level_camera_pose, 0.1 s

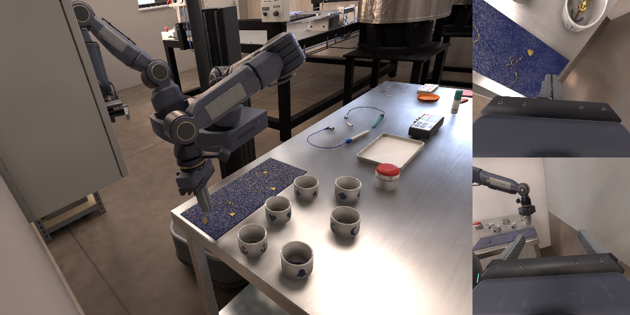R -476 341 964, 40 7 -91, -92 -2 -40, 110. L -131 480 619, 11 99 -5, -31 -1 -95, 2. Camera 545, -5 49 87, 99 11 0
R381585491540507409408498460110 L467620405511599495469499405002

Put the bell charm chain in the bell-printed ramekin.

L467606405519598491463498407005
